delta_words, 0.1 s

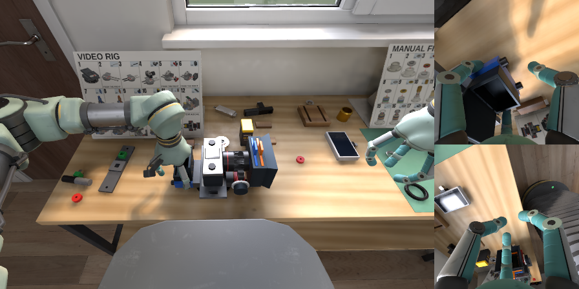R 392 376 262, -1 100 0, -75 0 -66, 32, tips 0 -8 147, 28 16 147, -27 16 147. L -120 520 334, -1 100 0, -100 -1 -3, 88, tips 0 50 147, 46 -26 147, -47 -27 147. Base. Head -1 49. Camera 566, 0 76 65, 100 0 0

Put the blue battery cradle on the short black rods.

R right 0 open 1t500500501i500500500m501500500 L right 3 up 1 tipaway 0 close 15t500500500i453505487m547507487 B500500500
